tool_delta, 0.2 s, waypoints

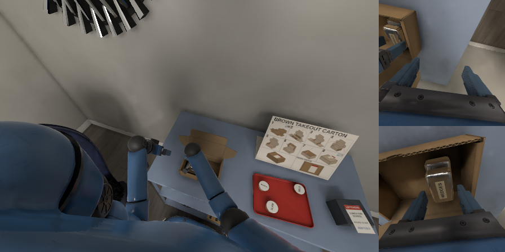R 31 825 383, 7 97 23, -95 0 32, 67. L -159 739 401, 27 90 35, -92 13 37, 94. Base. Head 20 52. Camera 1701, 0 79 61, 100 0 0

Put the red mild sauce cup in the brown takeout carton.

R494480472 L500500500 B500500500 E500500
